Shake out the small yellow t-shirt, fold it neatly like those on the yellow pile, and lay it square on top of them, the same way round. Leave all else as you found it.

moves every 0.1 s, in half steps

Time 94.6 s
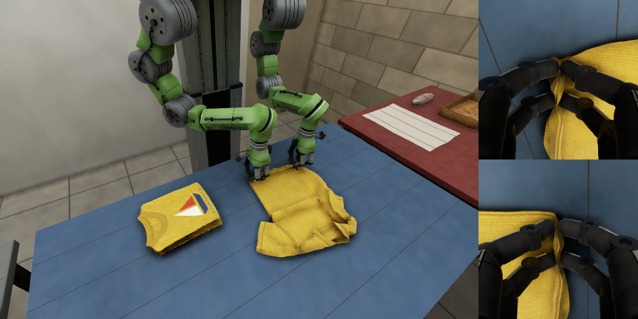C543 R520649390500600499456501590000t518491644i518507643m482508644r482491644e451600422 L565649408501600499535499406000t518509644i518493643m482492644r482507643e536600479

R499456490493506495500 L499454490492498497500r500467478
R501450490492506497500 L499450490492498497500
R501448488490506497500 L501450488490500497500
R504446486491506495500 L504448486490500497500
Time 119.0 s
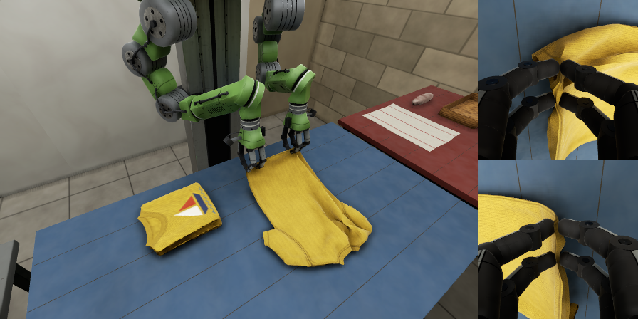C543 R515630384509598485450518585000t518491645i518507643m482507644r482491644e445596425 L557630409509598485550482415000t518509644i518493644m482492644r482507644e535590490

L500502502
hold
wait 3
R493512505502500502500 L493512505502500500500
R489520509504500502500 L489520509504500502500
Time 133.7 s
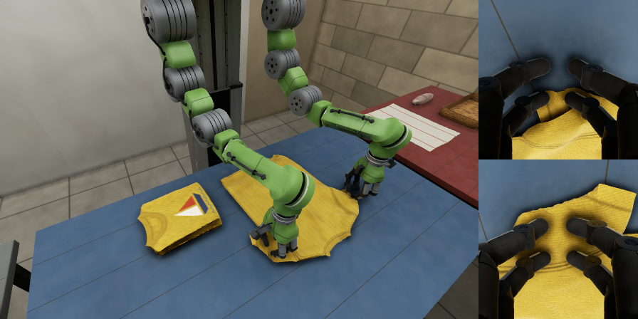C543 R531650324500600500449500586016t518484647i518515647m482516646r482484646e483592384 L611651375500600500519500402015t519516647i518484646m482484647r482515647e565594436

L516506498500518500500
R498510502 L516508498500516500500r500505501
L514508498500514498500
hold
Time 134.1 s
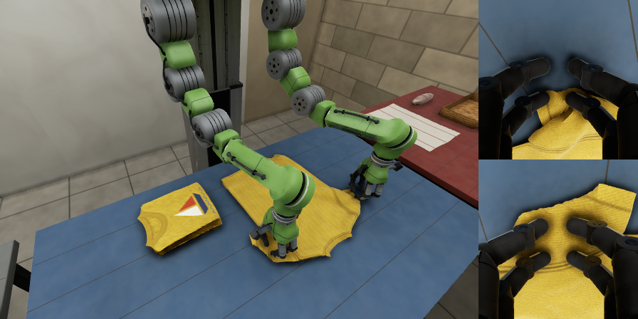C543 R531650324500600500449500586016t518484647i518515647m482516646r482484646e483592384 L614651374500600499508499400015t519516647i518484646m482484646r482516646e567594435

Ri500502501 Lm500500501
L502506502r500505502
Ri500503501 Lm500499501
R498506502t500496500i500505501m500502500r500498500 L500502502t500502500i500497501m500496501r500507502
R500488502498506498500 L500484502502492500500i500497500
R502468504496510498500t500495500i500507501m500503500r500497500 L498462504500482500500t500502500m500495500r500507501
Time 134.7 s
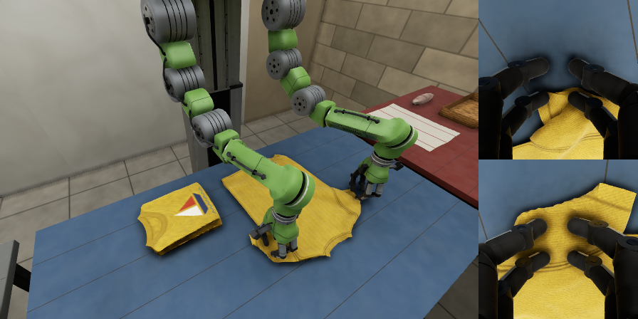C543 R531649324500600499451501587020t518482646i518518647m482517646r482483646e483592385 L614650374500600500510500401019t519517647i518482647m482482647r482520648e568593435

R503458506496512498500t500496500m500503500r500497500 L495454506500478500500t500503500i500497500r500503500
R505460509496514496500t500499500i500502499m500503500r500497500 L493460511500476500500r500499499
R509470509496518496500i500499499 L493468511500474500500t500502500r500498499
R513480510498520496500i500500499m500502500r500498500 L490476515500474500500t500502500i500498500m500499500r500499499
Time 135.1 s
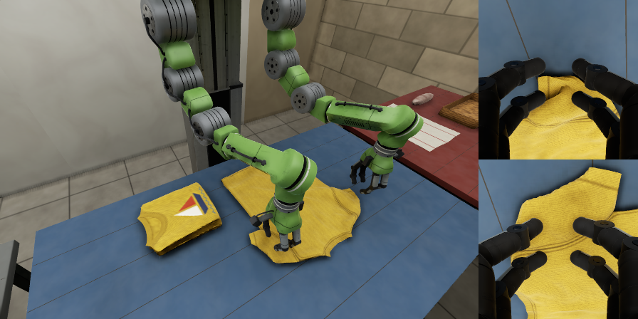C543 R532641325503600496460505592027t518479647i518521647m482520646r482480646e483592386 L613641376500600499528499404024t519520647i518480647m482480647r482522647e567591436

R517484510498520496500 L486478519502472500500
R521484512496520496500t500499500i500501500m500502500r500498500 L481478522502470500500t500502500i500498500m500498500r500501500
R522484517496522496500r500499500 L475480525500468500500
R526484521496524496500t500498500i500501500r500499500 L473482529500468500500t500502500i500498500m500498500r500501500
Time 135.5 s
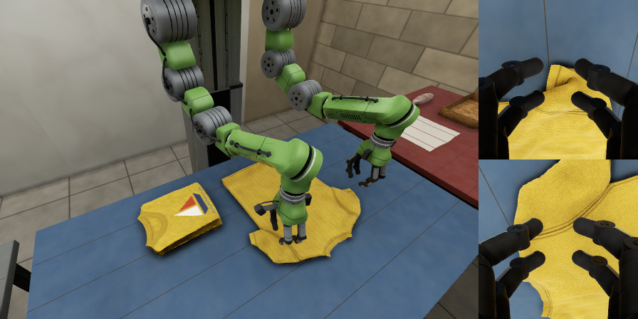C543 R537637327505600493476508597028t518478647i518522646m482522646r482478646e484592388 L610636380501600500548500413028t519522647i518478647m482478647r482522647e563590440

R532486522497524494500m500501500r500499500 L468482533500468502500t500501500r500501500
R536488522497524494500t500498500i500502500m500502500r500498500 L468484537500466502500t500501500i500498500m500498500r500502500
R539488525497524494500 L463486538502466500500t500501500i500499500
R541490527497524494500t500498500i500502500r500498500 L461488540502466500500t500502500i500498500r500502500
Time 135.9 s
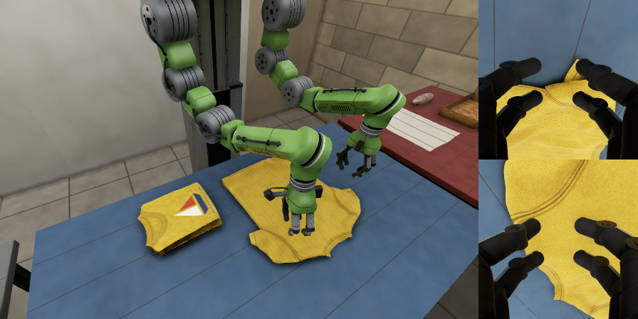C543 R545634332508599490494511599032t518476647i518523646m482524647r482476646e486592390 L603632387500600500569499427031t519524647i518476647m482476647r482524647e557589447

R543494529497526494500t500499500m500501500 L459492540500464500500i500499500
R545494531495526493500t500499500i500502500m500502500 L459494540500464502500t500502500i500498500m500498500r500502500
R545494531495526493500t500499500r500499500 L461496540502464502500
R545498531497526494500r500499500 L461498538502464502500
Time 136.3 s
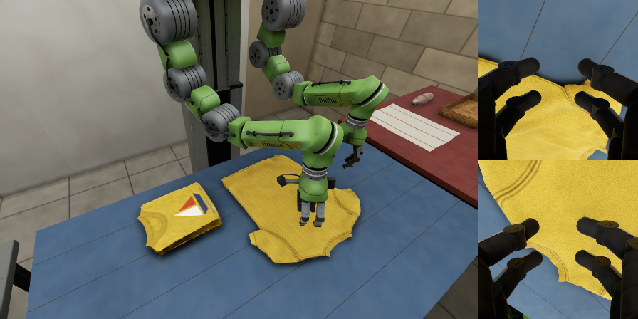C543 R555632338510598485514514598035t518475647i518525646m482525647r482475647e490593393 L594630396500600500586499449035t519526647i518474647m482474647r482526647e550588456

R547500530497526494500t500499500r500499500 L462500534502464500500
R547500530497526492500 L464502532500462500500
R545502531499526490500 L464502532500462500500
R546500534499526490500t500499500i500501500m500501500r500499500 L464502532500464502500i500499500r500501500
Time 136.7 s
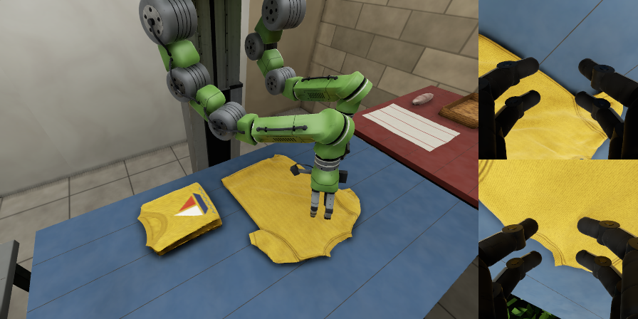C543 R564632344511598481531515594036t518474647i518526646m482526647r482474647e495592395 L588630402501600500596499471036t519526647i518474647m482474647r482526647e544587465

R548502534499524490500 L464502532500466502500
R548502534499524490500 L464502530502466500500e476498533
R550502534501524492500 L464502530502466500500e478502532
R550502534501524492500r500499500e529486513 L462502530500466502500t500501500m500499500e478504534
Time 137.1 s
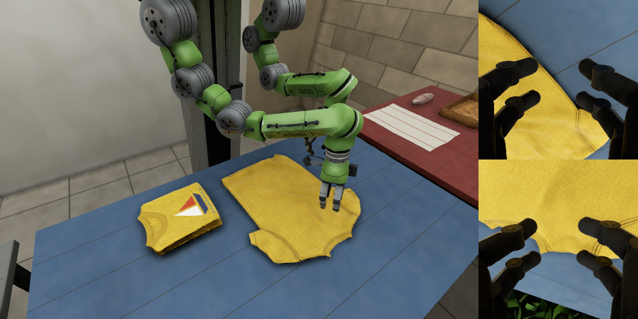C543 R576633351514597478552512585038t518473647i518527646m482527647r482474647e501592398 L579630410501600500600499501037t519526647i518473647m482474647r482527647e538586473

R550500534499524490500 L465502528500466502500e480496534
R550504536499522490500e511492509 L465502526500468500500e482498532
R548506536499522492500e527486513 L465504526500470500500e484502530
R548504534499522492500t500499500i500501500m500501500e529482513 L467502524502470502500t500501500i500499500r500501500e484500530
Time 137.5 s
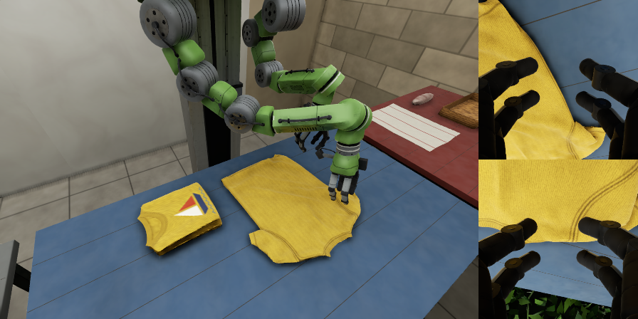C543 R586633358516596476564509576038t518473647i518527646m482527647r482473647e507588401 L572629415501600499598499522038t519527647i518473647m482473647r482527647e534586480

R549504532499520492500e531484514 L469502525502470502500
R546506534499518492500 L469502523500472500500
R543504531499518492500 L471502521500474500500
R541504529501516492500r500499500 L472502519500476502500m500499500
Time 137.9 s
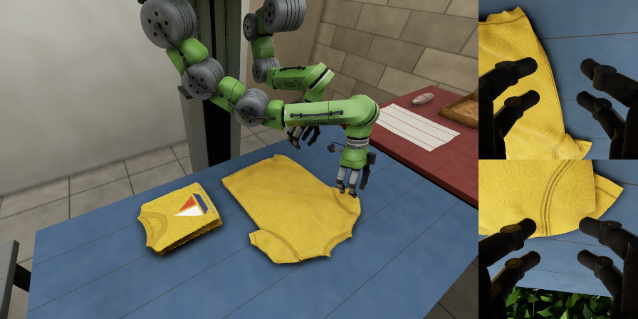C543 R598634365517595472577506564040t518472647i518527646m482527647r482473647e514585404 L565629420501600500589500545040t519528647i518472647m482473647r482528647e531585487

R539506529501514494500 L474502517500478502500
R533506524501514494500 L476502515500482500500
R520504514 L487502511502488500500
hold
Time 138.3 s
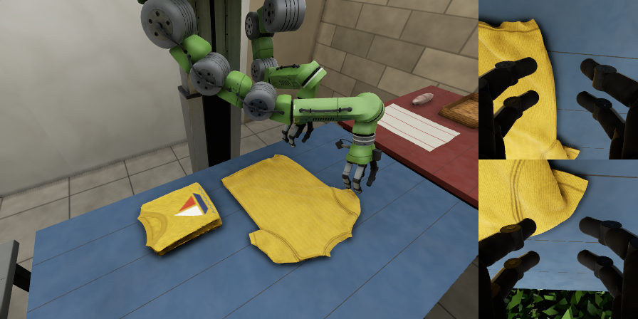C543 R605635370517594471583502556040t518472647i518527646m482528647r482472647e519580406 L561630423500600500582500557040t519528647i518472647m482472647r482528647e530587491

R498502500500500500500 L498502500
hold
R498500502
R498500502
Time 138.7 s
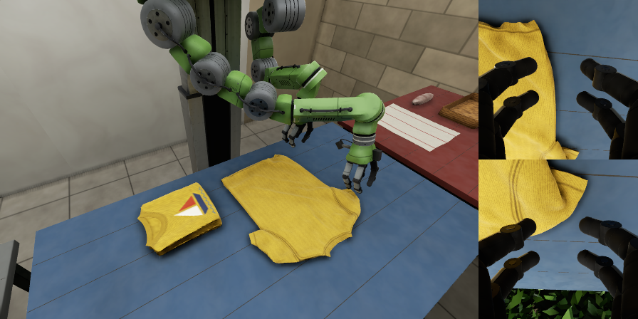C543 R605635370517594471583503556040t518472647i518527646m482528647r482472647e520580406 L561630423500600500582500557040t519528647i518472647m482472647r482528647e531587491

R500502500 L498504502
R507506491498498500500 L492512499500498500500
R514510481496496498500t500501500i500499500m500499500r500501500 L486522498500494500500t500499500i500501500m500501500r500499500
R519514478494496497500 L482528498500492500500
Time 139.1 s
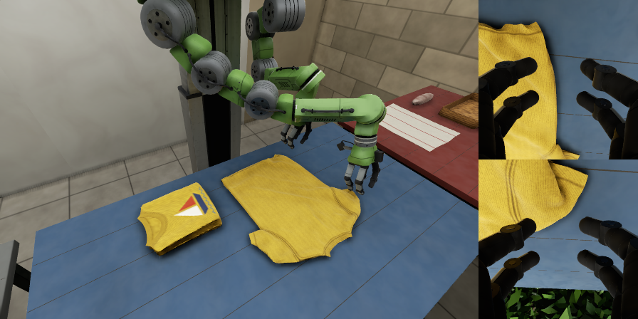C543 R606635369517594470582503557040t518472647i518527646m482528647r482472647e521579405 L560631423500600500582500558040t519528647i518472647m482472647r482528647e531587492

R521516476492496497500i500499500 L480532498500492500500m500502499r500498499
R518520480492496497500r500501500 L482536498498490500500t500499500i500501500r500499500
R514524483492494497500 L484540498498490500500
R509526489494494497500t500501500m500499500r500501500 L490540499500492500500
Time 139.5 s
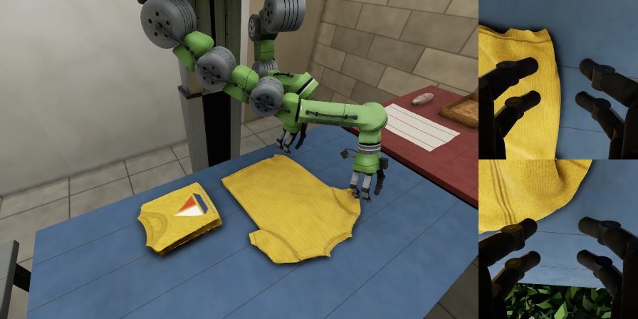C543 R611640364520592465580505560038t518473647i518527646m482527647r482473647e524575404 L556639422500600500577500564037t519526647i518473647m482474646r482526647e532590494

R503528494496496498500 L494540501500494500500
R500530498496498500500 L496538502
R500532502498500500500e506484501 L496538502e500544502
R500528502 L498534500
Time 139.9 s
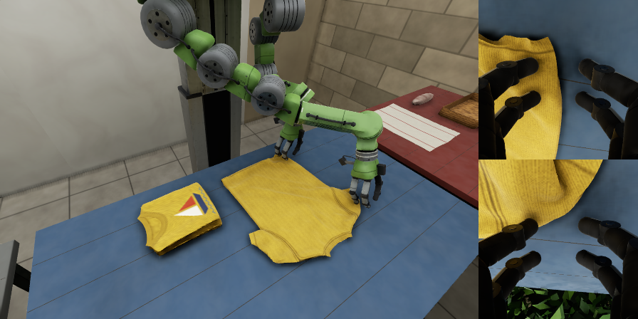C543 R612646363521591464579506561037t518474647i518527646m482526647r482474647e526573403 L555648423500600500575500566037t519526647i518474647m482474646r482526647e532595495

R498528500 L498528500
R498516500 L498518502
hold
Lm500499501
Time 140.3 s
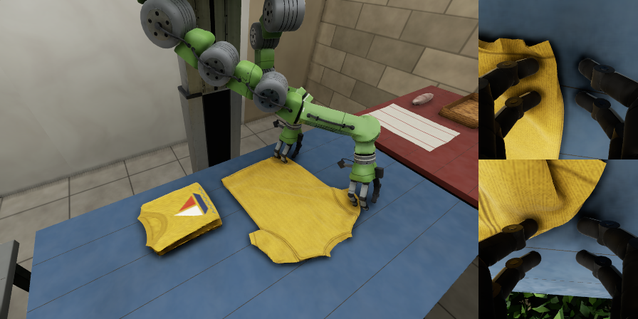C543 R612649363522591464579506561036t518474647i518525646m482526647r482474647e527572403 L555651422500600500575501566036t519526647i518474646m482475646r482526647e532598495

Ri500501501
R496508500t500503500i500499501m500497500r500503500 Lt500497500i500502501m500501501r500497500
R494508499t500503499i500498500m500496499r500504499 Lt500496499i500504499m500504499r500495498
R492508497t500510497i500488497m500486496r500514496 Lt500490497i500514496m500513496r500485496
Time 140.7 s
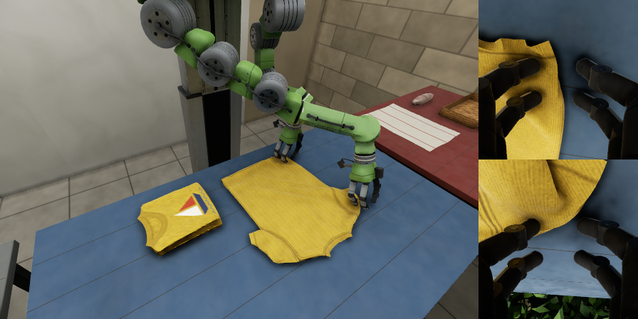C543 R612649363522591464579505561032t518477646i518525646m482523646r482477646e526572403 L555651422500600499575501566030t519523646i518477646m482477646r482522646e532598495

R490508497t500518494i500474491m500474490r500526490 Lt500496500i500504500m500504500r500496500
Rt500519492i500472488m500473488r500527488 Lt500498501i500502501m500502501r500498501
R494500497t500520491i500473486m500474486r500526486 Lt500499501i500500502m500500502r500499502
R494498497t500512496i500485494m500484494r500516494 Lt500496501i500502502m500502502r500497501
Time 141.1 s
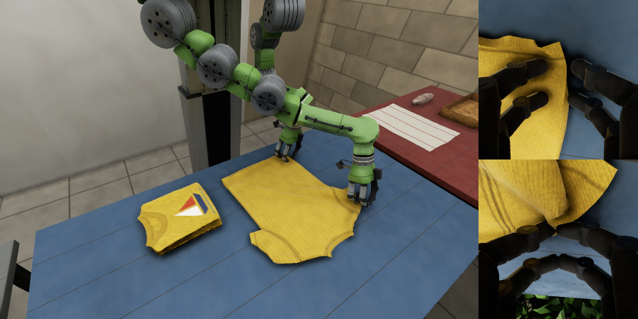C543 R611650362521591464579506561000t518491641i518506640m482505640r482495640e525574403 L555651422500600500575500566020t519519646i518483645m482483645r482518646e532598495

Ri500484493m500484493r500516493 Lt500496500i500502501m500502501r500496500
R496502500t500514494i500481491m500482491r500518491 Lt500495500i500504501m500504501r500496500
Rt500515493i500480490m500480490r500520490 Lt500496498i500505498m500505498r500494498
R498502500t500516492i500478489m500479489r500521489 Lt500486494i500520491m500521491r500479491
